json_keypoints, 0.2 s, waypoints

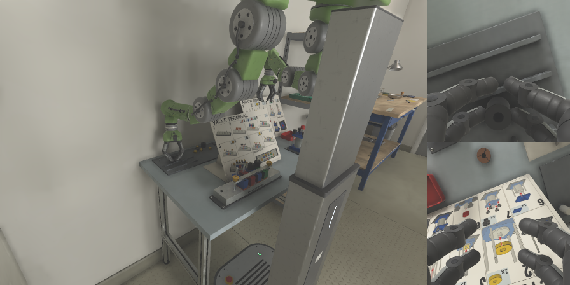R 481 -433 284, 0 0 -100, 35 94 0, 42, tips 19 -29 147, 18 29 147, -18 28 147, -18 -28 147. L 526 214 36, -19 7 -98, 35 94 0, 5, tips 19 12 144, 18 -9 142, -18 -20 146, -18 19 146. Base. Camera -329 688 551, 69 -60 -40, -64 -77 4
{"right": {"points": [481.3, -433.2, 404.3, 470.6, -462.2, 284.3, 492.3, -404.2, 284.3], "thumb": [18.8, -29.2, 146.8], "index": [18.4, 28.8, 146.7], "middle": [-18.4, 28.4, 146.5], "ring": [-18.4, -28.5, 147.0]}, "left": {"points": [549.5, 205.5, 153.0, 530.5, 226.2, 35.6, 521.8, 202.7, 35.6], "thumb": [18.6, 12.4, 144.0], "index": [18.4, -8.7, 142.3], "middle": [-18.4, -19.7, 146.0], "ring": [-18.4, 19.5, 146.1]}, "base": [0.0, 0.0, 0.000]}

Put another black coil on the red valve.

{"right": {"points": [481.3, -433.2, 404.3, 470.6, -461.9, 284.3, 492.2, -404.3, 284.4], "index": [18.4, 28.3, 146.6], "middle": [-18.4, 28.5, 146.3], "ring": [-18.4, -28.4, 147.1]}, "left": {"points": [547.8, 204.8, 167.1, 529.3, 226.8, 49.8, 519.5, 201.2, 49.8], "thumb": [18.5, 18.4, 147.0], "index": [18.4, -17.7, 147.3], "middle": [-18.4, -17.7, 147.0], "ring": [-18.4, 17.4, 147.1]}}
